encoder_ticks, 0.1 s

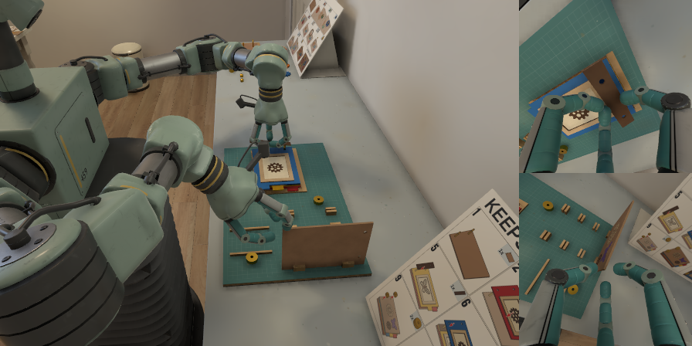R joints 120 49 -110 137 -142 91 -25, 492 -205 143, 65 0 -76, 0 -100 0, 27, tips 0 -22 147, 18 11 146, -18 11 147. L joints 88 36 -78 97 -135 126 106, 518 180 55, 0 0 -100, 0 100 0, 16, tips 0 31 133, 10 -6 130, -4 -3 131. Torso joints 222. Base. Camera 442 -667 626, 4 79 -62, 100 -7 -2
3417,2605,800,3605,427,3088,1762,27,0,-22,147,18,11,146,-18,11,147,3045,2452,1165,3148,512,3480,3258,16,0,31,133,10,-6,130,-4,-3,131,222,0,0,2048

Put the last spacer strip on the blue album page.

3417,2605,800,3605,427,3088,1762,27,0,-22,146,19,12,146,-19,11,147,3044,2453,1166,3151,510,3478,3261,13,0,29,132,10,-6,130,-3,-2,129,222,0,0,2048
